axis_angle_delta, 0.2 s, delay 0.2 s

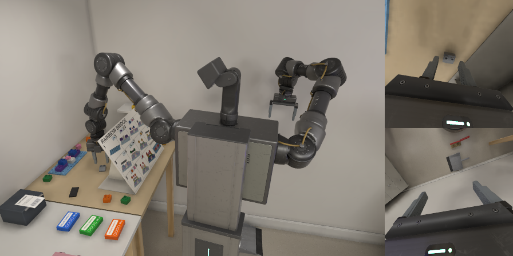R 563 -205 248, 0 0 -100, 0 100 0, 110. L 133 651 53, 0 1 -100, 42 -91 -1, 48. Base. Camera -839 -133 833, 85 26 -45, 30 -95 1

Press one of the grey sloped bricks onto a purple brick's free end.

right position: 0.0 0.0 0.0
left position: -0.1 -0.1 -1.6; rotation: -0.10 0.07 0.99 0.5
base: 0.0 0.0 0.0
